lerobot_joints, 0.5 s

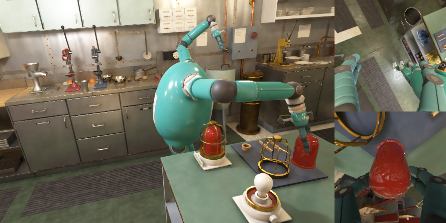R joints 43 102 -38 105 -97 70 144, 444 -533 132, 30 -22 -93, 52 85 -3, 76, tips 0 -47 145, 12 47 146, -12 45 147. L joints 79 120 -31 97 -47 102 -84, 310 423 438, 34 -28 -90, -29 -94 18, 126, tips 0 75 145, 12 -74 147, -12 -74 147. Torso joints 478. Base. Camera -107 -1308 617, -2 93 -37, 100 0 -6
{"right_j1.pos": 43.3, "right_j2.pos": 102.3, "right_j3.pos": -37.6, "right_j4.pos": 104.8, "right_j5.pos": -97.4, "right_j6.pos": 70.4, "right_j7.pos": 144.4, "right_grip.pos": 60, "right_thumb_x.pos": 0.0, "right_thumb_y.pos": -47.5, "right_thumb_z.pos": 145.4, "right_index_x.pos": 11.5, "right_index_y.pos": 46.6, "right_index_z.pos": 146.4, "right_middle_x.pos": -11.5, "right_middle_y.pos": 44.8, "right_middle_z.pos": 146.6, "left_j1.pos": 79.4, "left_j2.pos": 120.4, "left_j3.pos": -30.5, "left_j4.pos": 97.5, "left_j5.pos": -47.1, "left_j6.pos": 101.5, "left_j7.pos": -84.1, "left_grip.pos": 100, "left_thumb_x.pos": 0.0, "left_thumb_y.pos": 75.1, "left_thumb_z.pos": 145.4, "left_index_x.pos": 11.5, "left_index_y.pos": -74.1, "left_index_z.pos": 146.5, "left_middle_x.pos": -11.5, "left_middle_y.pos": -74.1, "left_middle_z.pos": 146.5, "t1.pos": 477.7, "forward.pos": 0.0, "left.pos": 0.0, "turn_left.pos": 0.0}

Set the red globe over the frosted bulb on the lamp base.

{"right_j1.pos": 48.6, "right_j2.pos": 108.3, "right_j3.pos": -33.3, "right_j4.pos": 93.8, "right_j5.pos": -88.8, "right_j6.pos": 82.1, "right_j7.pos": 138.8, "right_grip.pos": 48, "right_thumb_x.pos": 0.0, "right_thumb_y.pos": -30.9, "right_thumb_z.pos": 143.7, "right_index_x.pos": 11.5, "right_index_y.pos": 32.9, "right_index_z.pos": 145.5, "right_middle_x.pos": -11.5, "right_middle_y.pos": 31.1, "right_middle_z.pos": 145.6, "left_j1.pos": 79.3, "left_j2.pos": 120.5, "left_j3.pos": -30.7, "left_j4.pos": 97.5, "left_j5.pos": -47.1, "left_j6.pos": 101.4, "left_j7.pos": -84.2, "left_grip.pos": 100, "left_thumb_x.pos": 0.0, "left_thumb_y.pos": 75.2, "left_thumb_z.pos": 145.4, "left_index_x.pos": 11.5, "left_index_y.pos": -74.1, "left_index_z.pos": 146.5, "left_middle_x.pos": -11.5, "left_middle_y.pos": -74.1, "left_middle_z.pos": 146.5, "t1.pos": 477.9, "forward.pos": -0.1, "left.pos": 0.1, "turn_left.pos": 0.0}
